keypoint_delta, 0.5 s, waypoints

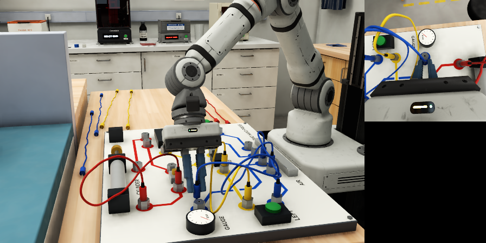R 26 342 640, 9 86 -50, -98 0 -18, 12. Base. Camera 402, 0 31 95, 100 0 0

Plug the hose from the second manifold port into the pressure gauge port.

R503474484489500498512500503 B500500500
